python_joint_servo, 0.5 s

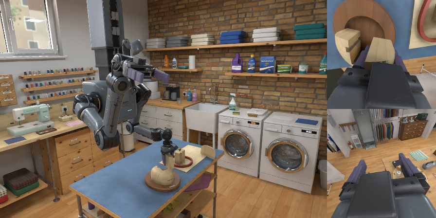R joints 66 15 2 97 -10 -86 8, 684 -377 836, 95 -24 -21, -22 -97 10, 94. L joints -34 6 -4 128 37 -95 128, 227 288 136, 0 0 -100, 36 93 0, 60. Torso joints 606. Base. Camera 1154 -928 903, -60 76 -23, 79 61 -3
right.servo_j([1.153, 0.253, 0.031, 1.696, -0.172, -1.501, 0.138])
right.gripper.move(0.094)
left.servo_j([-0.593, 0.106, -0.065, 2.234, 0.650, -1.654, 2.237])
left.gripper.move(0.060)
torso.move(0.606)
base.move(0.000, 0.000, 0.000)

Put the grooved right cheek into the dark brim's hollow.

left.servo_j([-0.563, -0.045, 0.003, 2.079, 0.639, -1.507, 2.089])
left.gripper.move(0.050)
